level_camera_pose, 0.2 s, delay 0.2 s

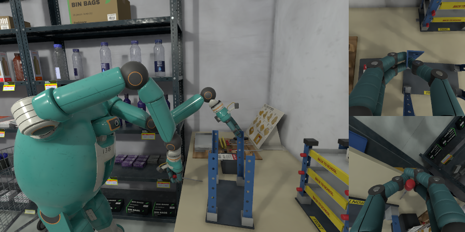R -11 480 816, 1 93 37, -54 -30 78, 0, tips 0 -3 144, 12 3 146, -12 2 146. L 292 285 865, 59 80 -13, -22 1 -97, 0, tips 0 6 144, 12 -6 145, -12 -6 146. Base. Camera 539, -1 21 98, 100 3 0
R497620454501593537446470578000t500500500i500500500m500500500 L573571466559580487478501403000t500500500i500500500m500500500 B500500500

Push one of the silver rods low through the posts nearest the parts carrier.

R501621448499596528428480566000t500505498i500496498m500496498 L572574467557581487478500403000t500478486i500518490m500519490
